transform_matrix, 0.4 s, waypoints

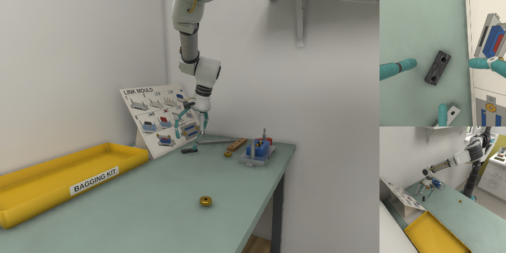R 39 -815 53, 1 -36 -93, -40 -86 33, 88, tips 0 -51 200, 44 25 199, -44 25 199. Base. Camera 626 -147 309, -64 -73 -22, -75 66 -4
matrix: 0.918 -0.395 0.010 0.039 -0.365 -0.857 -0.364 -0.815 0.153 0.331 -0.931 0.053; gripper: 0.088; thumb: 0.000 -0.051 0.200; index: 0.044 0.025 0.199; middle: -0.044 0.025 0.199
base: 0.000 0.000 0.000

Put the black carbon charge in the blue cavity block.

matrix: 0.921 -0.389 0.009 0.040 -0.385 -0.916 -0.112 -0.825 0.051 0.099 -0.994 0.033; gripper: 0.078; thumb: 0.000 -0.045 0.200; index: 0.040 0.022 0.199; middle: -0.039 0.022 0.199
